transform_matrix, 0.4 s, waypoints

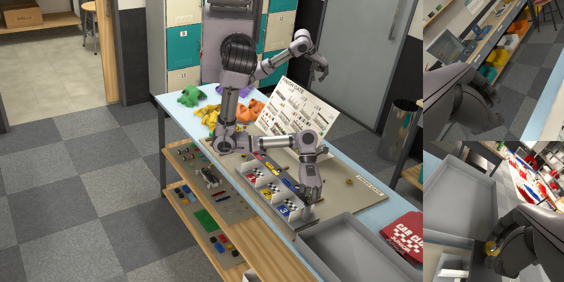R 344 -355 160, 0 0 -100, 15 -99 0, 20, tips 11 30 123, 22 64 125, 5 65 124, -11 40 62, -27 38 56. L 479 330 325, 0 0 -100, -100 0 0, 17, tips 15 -31 124, 22 -62 126, 5 -63 125, -11 -40 66, -27 -38 59. Base. Camera -69 -1525 1203, 2 82 -57, 100 1 4
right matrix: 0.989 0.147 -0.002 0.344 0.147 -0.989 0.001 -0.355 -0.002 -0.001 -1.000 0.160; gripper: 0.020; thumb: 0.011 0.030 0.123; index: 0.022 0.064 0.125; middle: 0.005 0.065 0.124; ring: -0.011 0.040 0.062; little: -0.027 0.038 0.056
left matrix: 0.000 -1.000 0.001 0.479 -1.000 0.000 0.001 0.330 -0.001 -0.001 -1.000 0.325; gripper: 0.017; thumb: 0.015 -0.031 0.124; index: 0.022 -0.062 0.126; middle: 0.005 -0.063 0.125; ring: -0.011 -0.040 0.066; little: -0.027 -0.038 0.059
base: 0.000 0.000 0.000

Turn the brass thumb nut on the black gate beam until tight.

right matrix: 0.972 -0.234 -0.006 0.343 -0.234 -0.972 0.005 -0.356 -0.007 -0.004 -1.000 0.161; gripper: 0.005; thumb: 0.021 0.062 0.110; index: 0.021 0.048 0.119; middle: 0.005 0.049 0.118; ring: -0.011 0.041 0.058; little: -0.027 0.038 0.053
left matrix: -0.001 -1.000 0.000 0.479 -1.000 0.001 0.000 0.329 0.000 0.000 -1.000 0.325; middle: 0.005 -0.063 0.126
